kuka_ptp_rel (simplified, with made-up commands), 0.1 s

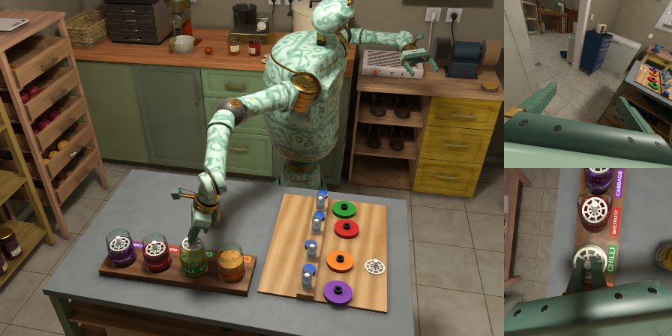R joints 77 122 -100 57 116 -86 -68, -70 -830 162, -33 -18 -93, -49 87 1, 12. L joints -44 73 52 114 -57 54 -76, 433 375 266, 60 -72 -34, -76 -65 1, 110. Torso joints 340. Base. Camera 527 -1673 1125, -34 74 -58, 92 40 -3

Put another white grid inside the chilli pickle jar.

R: PTP_REL {A1 0.54, A2 -0.15, A3 -0.99, A4 0.00, A5 -0.25, A6 0.74, A7 -0.09}
R: GRIP(0.4)
L: PTP_REL {A1 -0.01, A2 -0.01, A3 0.03, A4 0.04, A5 -0.03, A6 -0.01, A7 0.05}
